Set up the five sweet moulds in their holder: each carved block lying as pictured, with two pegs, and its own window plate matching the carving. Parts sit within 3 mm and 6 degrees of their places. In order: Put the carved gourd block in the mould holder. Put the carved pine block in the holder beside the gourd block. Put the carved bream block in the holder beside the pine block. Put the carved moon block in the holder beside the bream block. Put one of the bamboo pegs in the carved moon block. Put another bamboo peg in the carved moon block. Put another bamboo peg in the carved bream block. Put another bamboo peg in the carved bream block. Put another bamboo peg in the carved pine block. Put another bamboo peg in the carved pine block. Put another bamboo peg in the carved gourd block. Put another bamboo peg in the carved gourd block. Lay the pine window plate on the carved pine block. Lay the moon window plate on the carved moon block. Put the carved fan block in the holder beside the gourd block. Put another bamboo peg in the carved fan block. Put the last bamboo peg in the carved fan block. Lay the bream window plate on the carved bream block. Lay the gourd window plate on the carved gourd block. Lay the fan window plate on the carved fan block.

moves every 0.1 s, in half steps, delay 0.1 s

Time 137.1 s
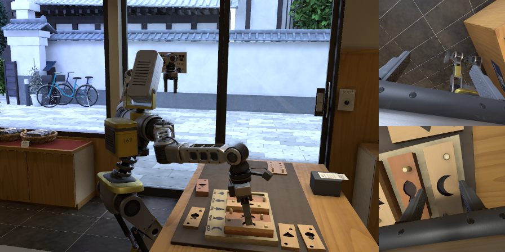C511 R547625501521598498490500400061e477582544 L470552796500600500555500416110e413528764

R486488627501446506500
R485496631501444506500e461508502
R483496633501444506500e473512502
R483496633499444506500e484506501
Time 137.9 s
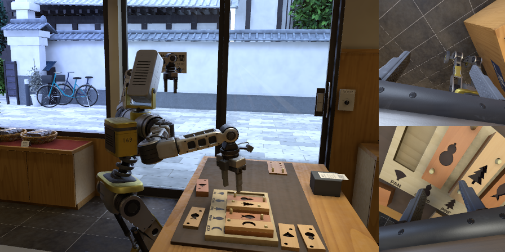C511 R541621551511599507559499419061e465583544 L470552796500600500555500416110e413528764

R485496631497442504500e545498499
R483496631497442504500e562500502
R485494629495444503500
R485496629495444503500
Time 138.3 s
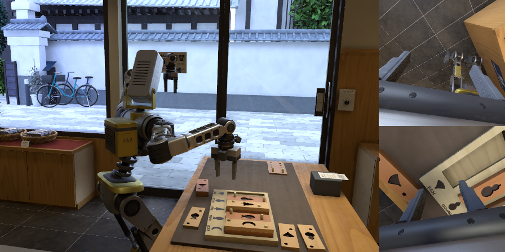C511 R537619582504600507589499455061e474582544 L470552796500600500555500416110e413528764

R485494629495444503500
R485494629496444501500
R486496627496444501500
R485496619496448501500
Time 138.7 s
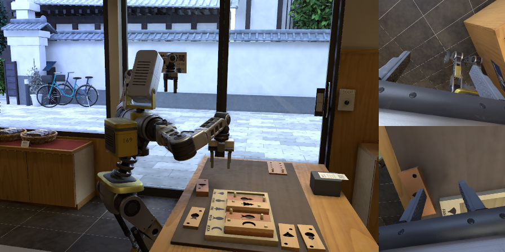C511 R534618610501600503600500495061e497580548 L470552796500600500555500416110e413528764

R487496607498454500500
R491496582498466500500
R495496554500478500500
R498498526500488500500
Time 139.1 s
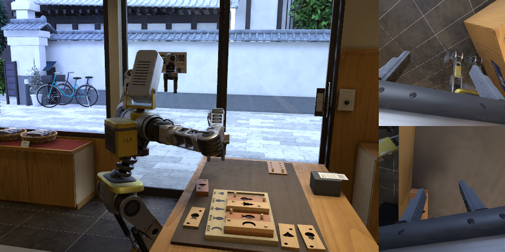C511 R531617632500600500596500528061e521579563 L470552796500600500555500416110e413528764

hold
hold
hold
B500500499
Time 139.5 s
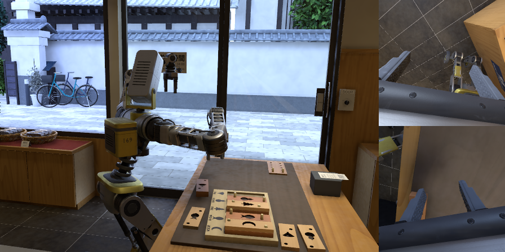C511 R531617636500600500594500533061e524579566 L470552796500600500554500416110e413528764

B500500491
B500500477
L502500498 B500500460
B500500446
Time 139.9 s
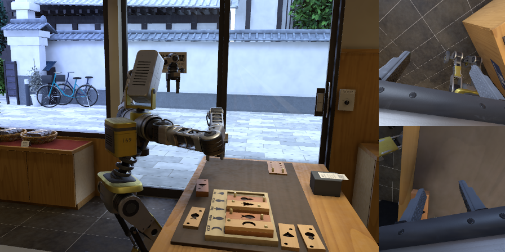C511 R530617631500600500596500529061e521579563 L476552794500600500551500414110e416528765

R500500498 L502500498 B500500437
L502500498 B500500432
B500500432
B500500436
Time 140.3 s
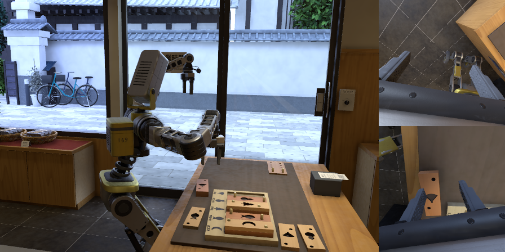C511 R523617612500600500599500510061e502579548 L501552783500600500533500406110e435528766

B500500445
B500500458
L498500502 B500500474
B500500489
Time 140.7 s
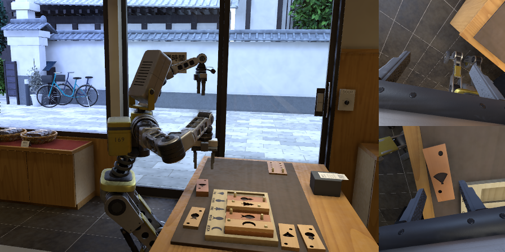C511 R515617599500600500600500495061e483579538 L519552770500600500519500402110e453528763

R502500502 L497500504
hold
hold
hold
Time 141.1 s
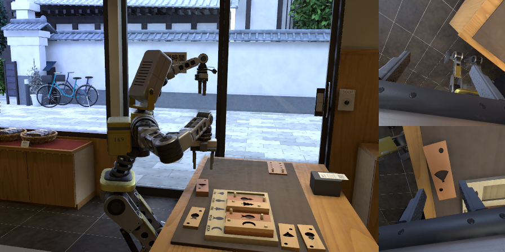C511 R515617598500600500600500494061e481579537 L520552770500600500518500402110e455528763

R498522498
R498548498
R498576498
R498588498500498498500
